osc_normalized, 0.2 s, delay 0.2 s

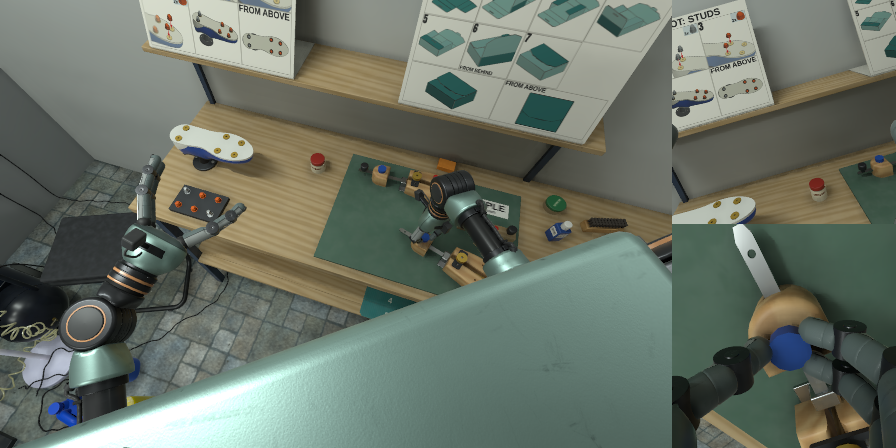R 393 -376 68, 0 0 -100, 22 -98 0, 15, tips 0 -15 144, 12 17 145, -12 18 146. L 466 99 428, 71 -70 11, -65 -70 -31, 126, tips 0 75 145, 12 -74 147, -12 -74 147. Base. Camera 111 -21 863, 44 -15 -88, -33 -95 0

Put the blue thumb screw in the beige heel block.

[0.007, -0.006, -0.001, 0.005, -0.005, -0.658, 0.99, 0.000, -0.007, 0.003, 0.000, 0.010, 0.004, 0.000, 0.009, 0.005, 0.000, 0.000, 0.000, 0.000, 0.000, 0.000, -1.00, 0.000, 0.000, 0.000, 0.000, 0.000, 0.000, 0.000, 0.000, 0.000, 0.000, 0.000, 0.000]
